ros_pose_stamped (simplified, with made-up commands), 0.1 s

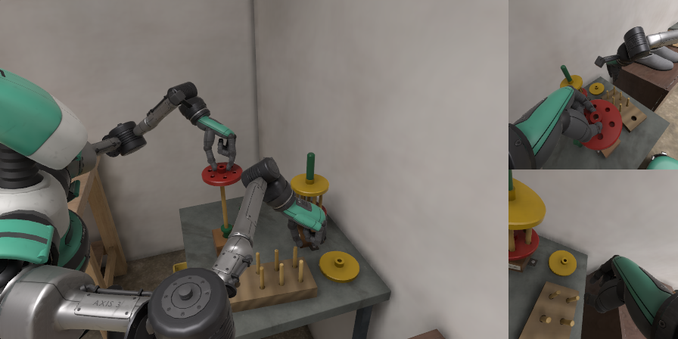R 622 -161 164, 1 -1 -100, 90 -43 1, 10, tips 15 29 124, 15 64 126, 6 44 75, -10 40 66, -22 39 60. L 493 73 290, -19 -38 -90, -89 45 0, 9, tips 16 -31 124, 15 -66 125, 6 -45 63, -10 -43 56, -22 -42 51. Base. Camera 296 -659 687, 32 81 -48, 92 -39 -4
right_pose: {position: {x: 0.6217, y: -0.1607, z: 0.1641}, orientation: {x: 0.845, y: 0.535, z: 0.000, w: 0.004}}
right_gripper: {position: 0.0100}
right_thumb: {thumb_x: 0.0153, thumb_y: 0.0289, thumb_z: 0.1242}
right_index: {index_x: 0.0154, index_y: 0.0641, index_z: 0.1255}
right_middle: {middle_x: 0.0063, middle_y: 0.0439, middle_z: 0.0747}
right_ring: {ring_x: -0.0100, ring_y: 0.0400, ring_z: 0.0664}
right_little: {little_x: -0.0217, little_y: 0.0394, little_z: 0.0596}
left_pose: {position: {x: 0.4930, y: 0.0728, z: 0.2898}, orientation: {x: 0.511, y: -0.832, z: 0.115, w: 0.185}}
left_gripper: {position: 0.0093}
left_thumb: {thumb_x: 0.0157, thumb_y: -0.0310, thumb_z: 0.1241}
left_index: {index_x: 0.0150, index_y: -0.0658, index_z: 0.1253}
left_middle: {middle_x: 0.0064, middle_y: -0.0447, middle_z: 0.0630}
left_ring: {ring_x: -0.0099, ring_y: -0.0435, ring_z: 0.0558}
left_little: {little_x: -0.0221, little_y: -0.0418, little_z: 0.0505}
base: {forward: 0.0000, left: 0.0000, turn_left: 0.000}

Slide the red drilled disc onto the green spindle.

right_pose: {position: {x: 0.6218, y: -0.1606, z: 0.1641}, orientation: {x: 0.845, y: 0.535, z: 0.000, w: 0.004}}
right_thumb: {thumb_x: 0.0151, thumb_y: 0.0289, thumb_z: 0.1242}
right_index: {index_x: 0.0153, index_y: 0.0644, index_z: 0.1255}
right_middle: {middle_x: 0.0062, middle_y: 0.0438, middle_z: 0.0747}
right_ring: {ring_x: -0.0106, ring_y: 0.0400, ring_z: 0.0661}
right_little: {little_x: -0.0214, little_y: 0.0395, little_z: 0.0597}
left_pose: {position: {x: 0.4869, y: 0.0665, z: 0.2854}, orientation: {x: 0.513, y: -0.830, z: 0.114, w: 0.187}}
left_gripper: {position: 0.0000}
left_thumb: {thumb_x: 0.0178, thumb_y: -0.0470, thumb_z: 0.1190}
left_index: {index_x: 0.0174, index_y: -0.0499, index_z: 0.1204}
left_middle: {middle_x: 0.0064, middle_y: -0.0448, middle_z: 0.0637}
left_ring: {ring_x: -0.0099, ring_y: -0.0436, ring_z: 0.0556}
left_little: {little_x: -0.0218, little_y: -0.0418, little_z: 0.0505}
base: {forward: -0.0001, left: 0.0001, turn_left: 0.000}
